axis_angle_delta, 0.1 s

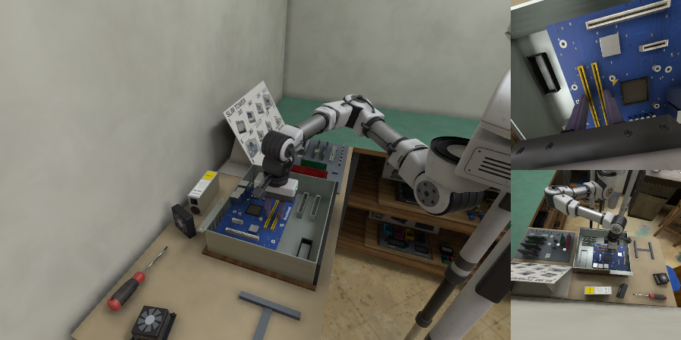R 583 203 76, 0 0 -100, 93 38 0, 27. Base. Camera 228 666 623, 56 -61 -56, -73 -68 0

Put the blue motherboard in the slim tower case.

position: 0.0 0.0 -3.1; rotation: 0.25 -0.96 -0.13 0.6; gripper: 0.0
base: 0.0 0.0 0.0
